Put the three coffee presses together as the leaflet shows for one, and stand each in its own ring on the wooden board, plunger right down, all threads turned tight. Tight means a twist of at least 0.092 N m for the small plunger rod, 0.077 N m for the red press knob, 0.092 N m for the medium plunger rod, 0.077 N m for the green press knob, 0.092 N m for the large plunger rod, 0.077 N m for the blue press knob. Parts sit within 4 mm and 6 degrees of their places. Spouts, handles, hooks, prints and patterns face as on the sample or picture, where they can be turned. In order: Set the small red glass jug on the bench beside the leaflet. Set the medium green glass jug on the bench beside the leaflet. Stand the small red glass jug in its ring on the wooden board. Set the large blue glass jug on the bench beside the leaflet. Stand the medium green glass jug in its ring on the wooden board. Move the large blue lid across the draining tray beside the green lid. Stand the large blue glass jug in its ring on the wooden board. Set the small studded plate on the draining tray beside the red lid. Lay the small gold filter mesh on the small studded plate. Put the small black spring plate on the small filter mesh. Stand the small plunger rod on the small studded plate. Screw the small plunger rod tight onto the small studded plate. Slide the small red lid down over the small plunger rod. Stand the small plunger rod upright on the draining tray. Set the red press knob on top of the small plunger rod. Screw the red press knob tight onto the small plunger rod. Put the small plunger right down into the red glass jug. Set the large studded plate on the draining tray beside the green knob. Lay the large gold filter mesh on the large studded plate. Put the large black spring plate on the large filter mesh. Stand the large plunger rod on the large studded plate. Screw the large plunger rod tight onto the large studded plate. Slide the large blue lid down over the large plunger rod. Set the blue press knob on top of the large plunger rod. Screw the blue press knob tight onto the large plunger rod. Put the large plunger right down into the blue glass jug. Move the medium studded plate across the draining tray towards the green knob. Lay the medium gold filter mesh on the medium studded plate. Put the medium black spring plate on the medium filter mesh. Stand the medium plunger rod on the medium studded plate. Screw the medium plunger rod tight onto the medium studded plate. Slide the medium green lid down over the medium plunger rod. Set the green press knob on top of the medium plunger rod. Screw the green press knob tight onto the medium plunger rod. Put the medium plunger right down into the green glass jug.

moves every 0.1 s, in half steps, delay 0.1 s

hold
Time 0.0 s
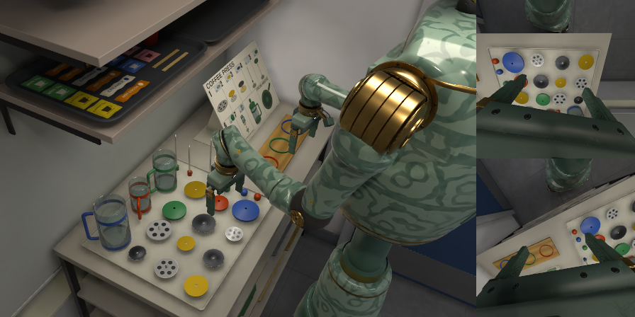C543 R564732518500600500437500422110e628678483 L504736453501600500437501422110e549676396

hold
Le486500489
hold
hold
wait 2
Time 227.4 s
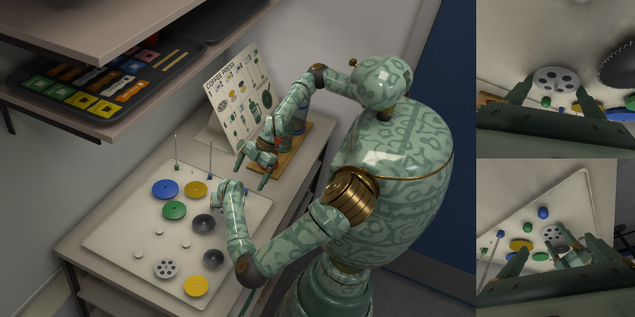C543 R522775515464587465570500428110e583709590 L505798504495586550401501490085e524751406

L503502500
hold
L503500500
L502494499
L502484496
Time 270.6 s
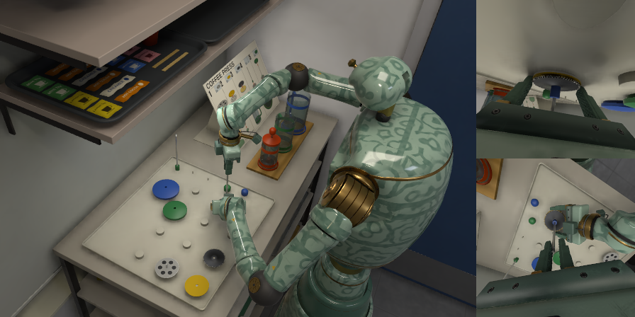C543 R504752502500600500533500406014e556690552 L506797504492571570401500490086e534756397

R500500500500384500500
R500502500500386500500
R500498500500386500500
R500498497500386500500
R502498499500386500500
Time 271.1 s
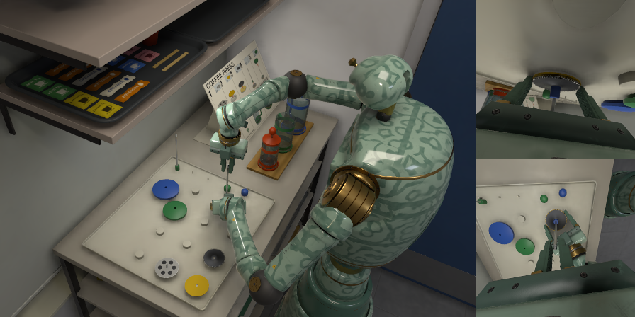C543 R504752502500600500598500481014e556697552 L506797504492571570401500490086e534756397

R500500500502386499500
R500500500502386499500
R500500500500386500500
R500498500500386500500
R500498500500384500500
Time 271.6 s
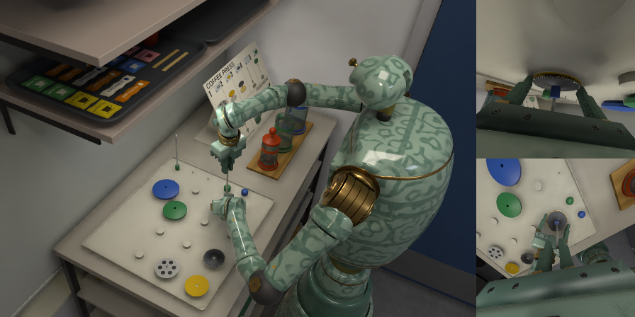C543 R504752502501600500566500575014e556705551 L506797504492570571401500490086e534756397

R502500499500386500500
R502500499500386500500
R500498500500386500500e504534486
R500498500500386500500
R500500500500386500500
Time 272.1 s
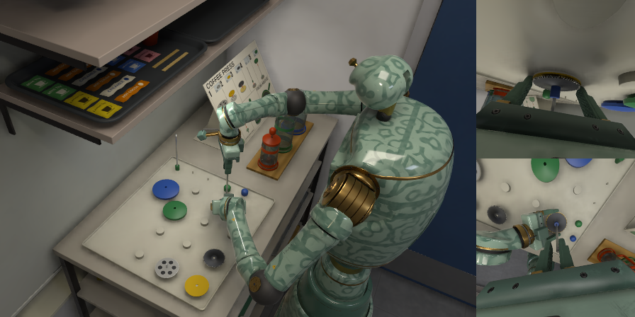C543 R504752502500600500468500595014e557713548 L506797504492571570401500490086e534756397

R502500499500386500500e501512494
R500500500500394500500
R500500500500432500500
hold
R500498500501496502500
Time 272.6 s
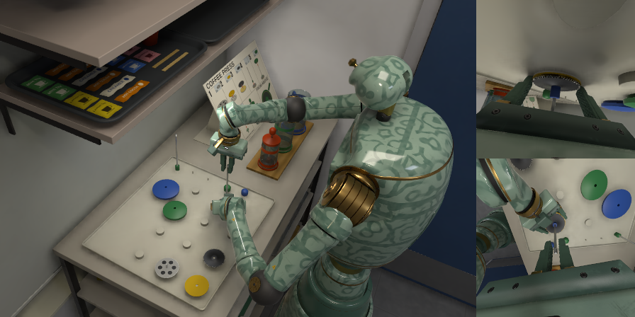C543 R504752502500600500406500533014e557718546 L506797504492571570401500490086e534756397

R501498502501500502486
hold
hold
hold
R500498500500508500500
